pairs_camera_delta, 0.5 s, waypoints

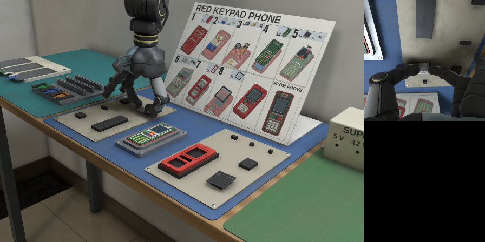R -103 -34 1001, -8 89 46, -73 -36 58, 19, tips 0 -23 158, 30 120 160, 0 19 160, -30 120 160. Camera 398, 3 -91 -41

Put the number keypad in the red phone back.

position x=+3 y=-19 z=-40 rotation rx=-1.0 ry=+12.7 rz=+5.2 grip=-3 thumb thumb_x=+0 thumb_y=+1 thumb_z=-1 index index_x=+0 index_y=-3 index_z=+2 middle middle_x=+0 middle_y=-2 middle_z=+0 ring ring_x=+0 ring_y=-2 ring_z=+2
